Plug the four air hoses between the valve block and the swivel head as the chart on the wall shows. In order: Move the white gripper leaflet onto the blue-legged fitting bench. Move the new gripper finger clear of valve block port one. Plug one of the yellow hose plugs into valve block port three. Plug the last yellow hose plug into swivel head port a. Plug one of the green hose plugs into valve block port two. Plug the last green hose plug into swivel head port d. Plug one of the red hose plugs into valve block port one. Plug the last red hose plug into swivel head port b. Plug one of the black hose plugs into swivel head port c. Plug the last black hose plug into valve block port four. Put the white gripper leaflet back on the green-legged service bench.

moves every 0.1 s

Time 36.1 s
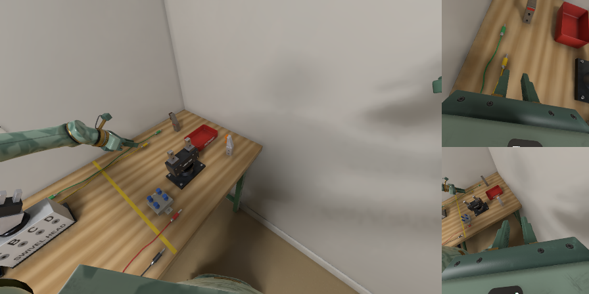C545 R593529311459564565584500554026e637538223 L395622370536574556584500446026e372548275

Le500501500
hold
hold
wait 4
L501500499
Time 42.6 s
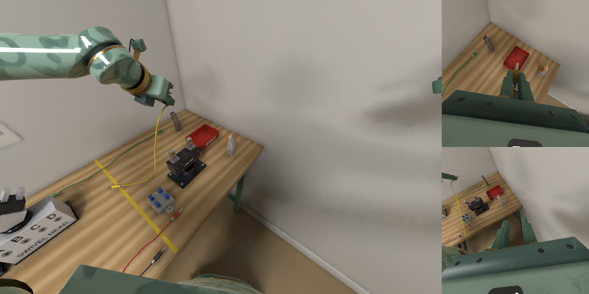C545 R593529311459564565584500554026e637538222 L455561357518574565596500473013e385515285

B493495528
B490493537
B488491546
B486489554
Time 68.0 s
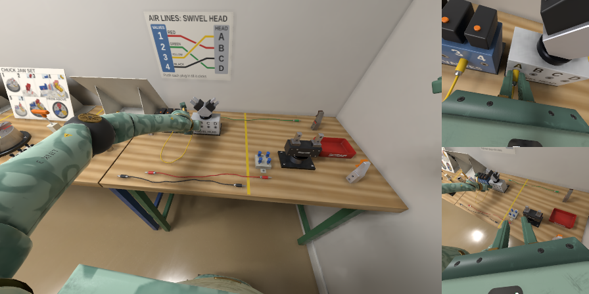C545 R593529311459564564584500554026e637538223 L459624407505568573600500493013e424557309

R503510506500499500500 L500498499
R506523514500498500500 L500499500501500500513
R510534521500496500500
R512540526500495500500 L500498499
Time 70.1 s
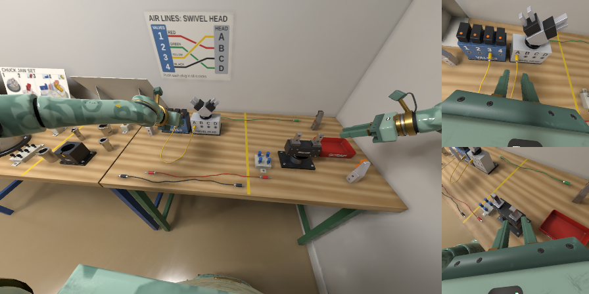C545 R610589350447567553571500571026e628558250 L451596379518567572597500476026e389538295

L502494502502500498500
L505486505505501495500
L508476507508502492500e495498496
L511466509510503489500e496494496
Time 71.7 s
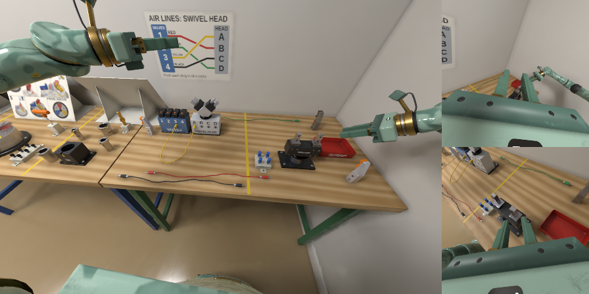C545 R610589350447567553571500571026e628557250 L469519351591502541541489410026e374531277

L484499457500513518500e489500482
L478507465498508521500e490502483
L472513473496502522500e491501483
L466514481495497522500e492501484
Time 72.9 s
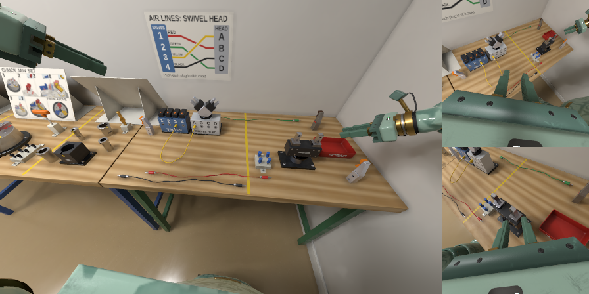C545 R610589350447567553571500571026e628558250 L432529333558563551566500425026e365533257

L493500499
hold
L500500500499500500500
hold
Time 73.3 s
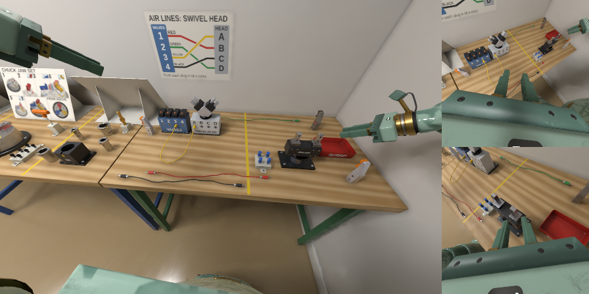C545 R610589350447567553571500571026e628558250 L431529333557564551567500426026e364534257

hold
B501500501
B503500504
B505500508
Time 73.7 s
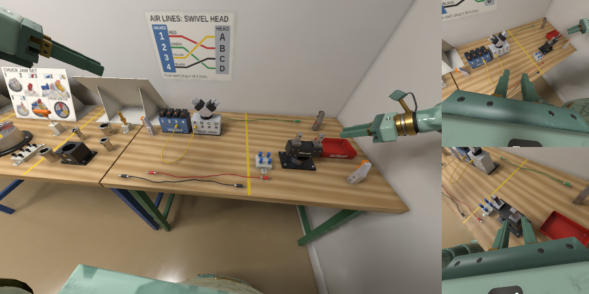C545 R610589350447567553571500571026e628558249 L432529333557564551567500426026e364533257

B509501513
B513501518
B515501522
B518501525
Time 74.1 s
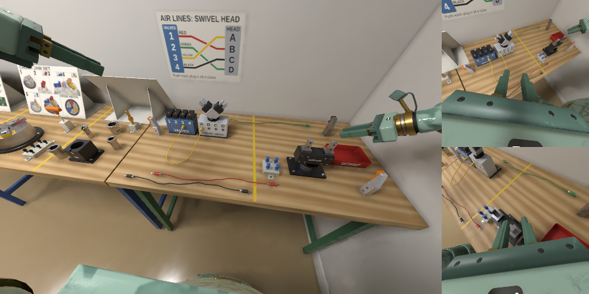C545 R610589350447567553571500571026e628558250 L432529333557564551567500426026e364533257

L500499499 B521501529
B523502533
B525502536
B527502538
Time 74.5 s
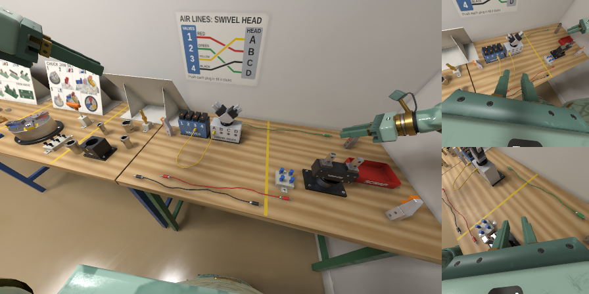C545 R610589350447567553571500571026e629558247 L432529333557564551567500426026e365533257

B529502540
B530502542
B530502543
B530503543
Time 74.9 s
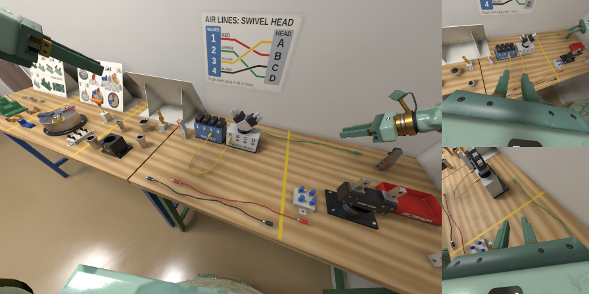C545 R610589350447567553571500571026e629558246 L431529333557564551567500426026e365533257

B530503543
B530503543
B529502541
B528502539
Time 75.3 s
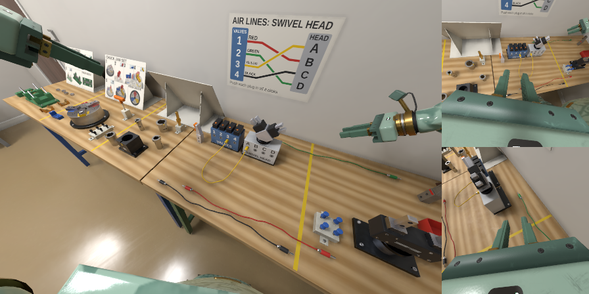C545 R610589350447567553571500571026e629558246 L432529333557564551567500426026e365533257

B527502537
B525502535
B522502532
B520501528
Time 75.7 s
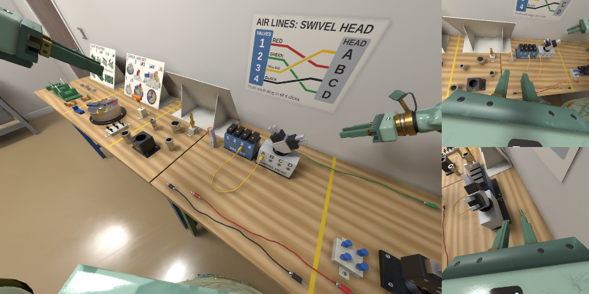C545 R610589350447567553571500571026e628558250 L432529333557564551567500426026e364533257

B517501524
B514501520
B511501516
B508500511
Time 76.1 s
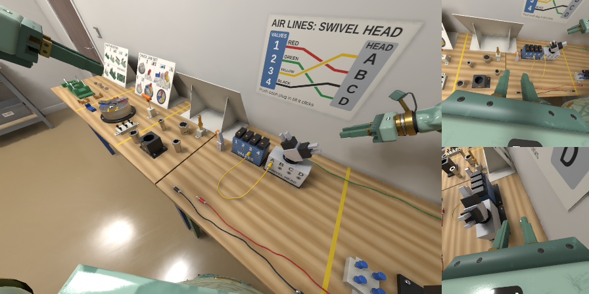C545 R610589350447567553571500571026e628558249 L432529333557564551567500426026e365533257

B505500506
hold
hold
hold
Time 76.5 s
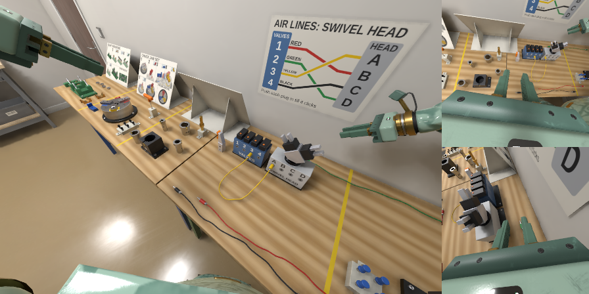C545 R610589350447567553571500571026e628558250 L432529333557564551567500426026e364533257

hold
R500500500
hold
hold
R500512500
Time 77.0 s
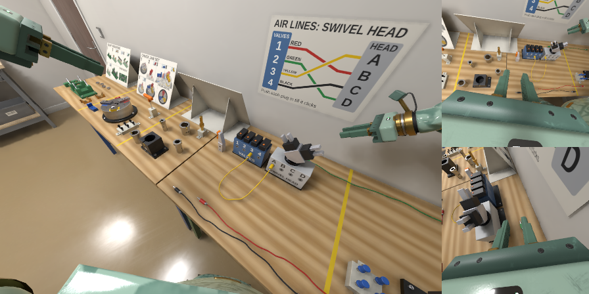C545 R610589350447567553571500571026e628558250 L432529333557564551567500426026e364533257

R499525500
R499538501
R499545502
R499548501
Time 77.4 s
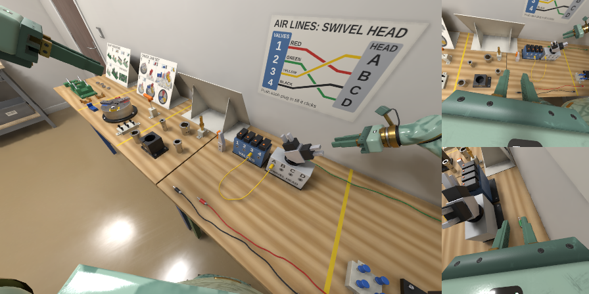C545 R609602351447567552571500571026e626564251 L432529333557564551567500426026e364533257

R499547501
R499540501500501500500
R499531500
R500519500
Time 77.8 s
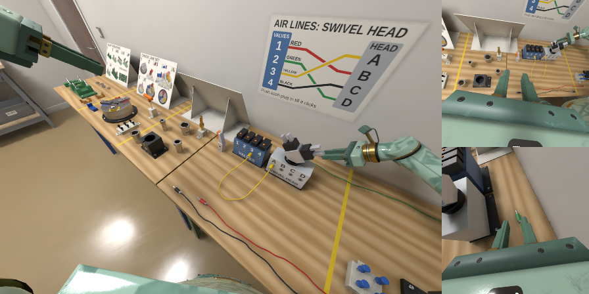C545 R609622351447567553571500570026e622571253 L432529333557564551567500426026e364533257

R500509500
hold
R500500499
hold
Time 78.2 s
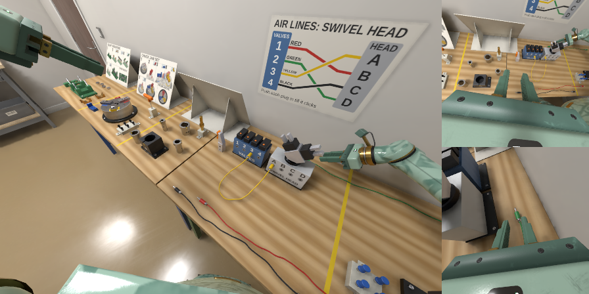C545 R609624351448567553571500570026e621572253 L432529333557564551567500426026e364533257

hold
hold
R495506507500499500503
R489513514
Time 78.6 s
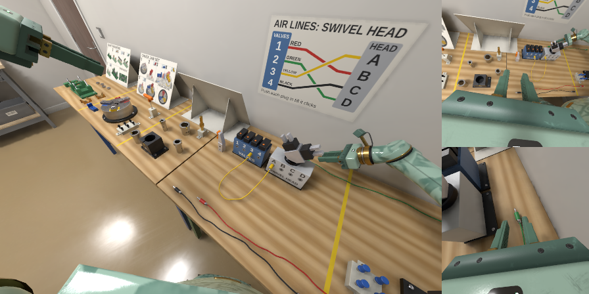C545 R608625352447567553571500571029e620573255 L432529333557564551567500426026e364533257

R486517516500499500500
R488517514
R492517509
R496517504
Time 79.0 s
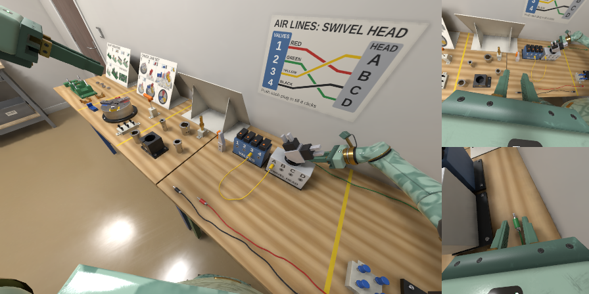C545 R603634358447567552570500571029e613576263 L432529333557564551567500426026e365533257

R499514501
R500510500500500500489
R500506500
R499504500
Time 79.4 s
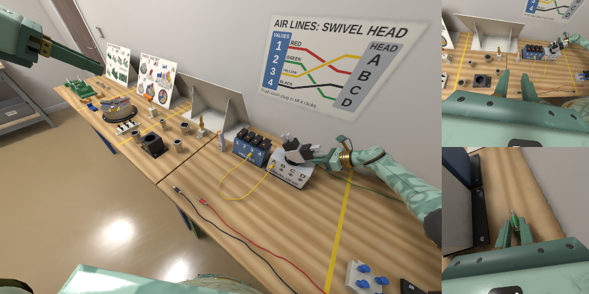C545 R603637358446567552570500572018e610578265 L432529333557564551567500426026e364533257

hold
hold
hold
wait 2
R501501500
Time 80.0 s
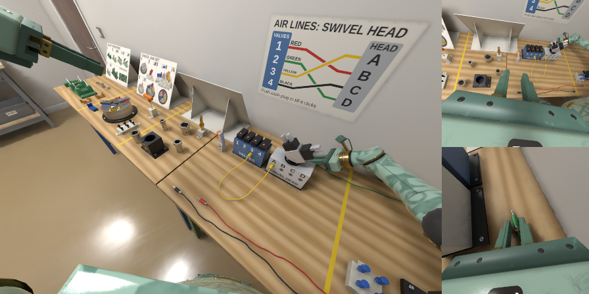C545 R603638358447567552570500571018e609578265 L432529333557564551567500426026e364533257

R501502500
R500502500
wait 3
R499501500
R499502500
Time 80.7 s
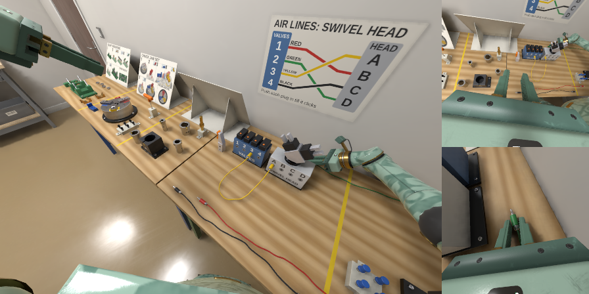C545 R603639358447567552570500571018e609578266 L432529333557564551567500426026e364533257

R500503499
hold
hold
R498502500
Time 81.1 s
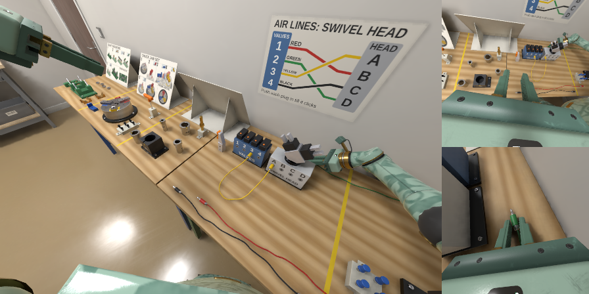C545 R603639359447566552570500571018e609578266 L432529333557564551567500426026e365533257

R497501501499500500482
hold
R498501501
hold
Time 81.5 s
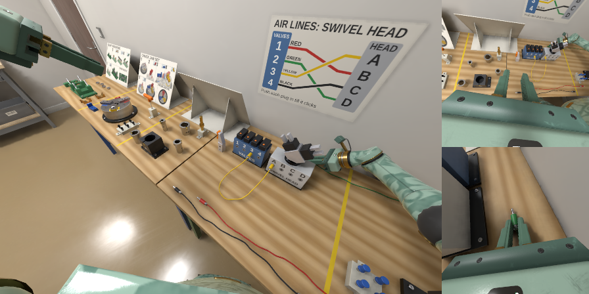C545 R603639359447567552570500571012e608578267 L432529333557564551567500426026e365533257

hold
hold
R500501500500500500510
R500501500500500499507
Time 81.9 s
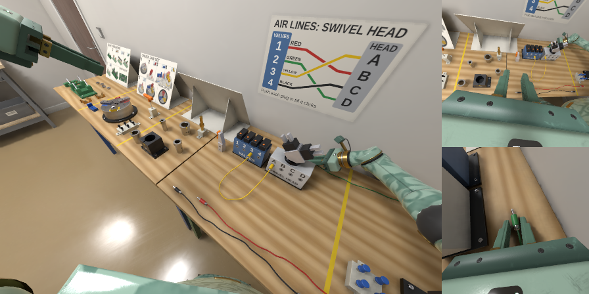C545 R602639359446567552570501571022e608578267 L432529333557564551567500426026e364533257

hold
hold
R499501500
R498500502
R496499503
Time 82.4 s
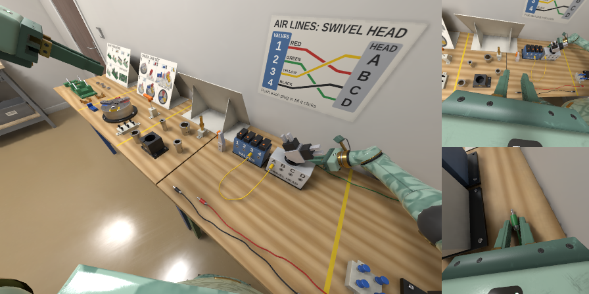C545 R602639359447567552570500571019e608578267 L432529333557564551567500426026e364533257

R496499503
R498500501
R500501500
hold
